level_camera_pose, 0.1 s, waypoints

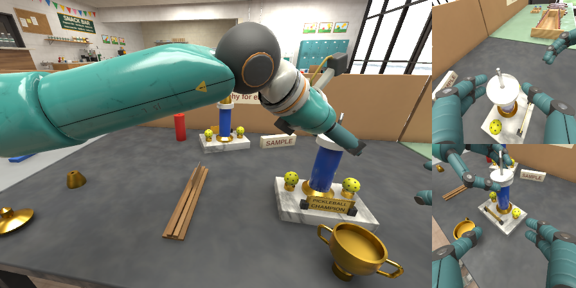R 298 150 186, -44 65 62, 82 0 58, 73, tips 0 -46 145, 12 45 147, -12 44 146. L 217 129 293, 78 54 32, 29 15 -95, 60, tips 0 39 145, 12 -38 147, -12 -39 147. Base. Head 9 26. Camera 1049, 0 44 90, 100 0 0
R575537297456565562582500558073t500500500i500500500m500500500 L554532323578554532529515405060t500500500i500500500m500500500 B500500500 E500500

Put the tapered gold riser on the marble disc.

L552530322578554532529515405060t500498500i500501500m500502500 E504496
